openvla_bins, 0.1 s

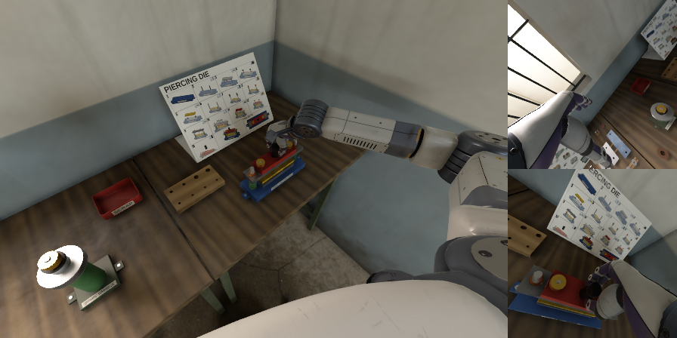R 75 -61 730, 0 63 77, -48 -68 56, 15, tips 11 32 123, 24 65 125, 5 59 124, -10 43 56, -22 42 51. L -590 61 127, 0 63 77, 35 72 -60, 96, tips 15 12 123, 21 -106 124, 4 -106 125, -13 -107 122, -28 -104 102. Base. Head -20 51. Camera 1517, 0 -63 -77

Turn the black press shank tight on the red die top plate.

128 128 128 128 135 137 1 128 128 128 128 128 128 128 128 128 128 128 128 128 128 128 128 128 128 128 128 128 255 128 128 128 128 128 128 128 128 128 128 128 128 128 128 128 128 128 128 128 128
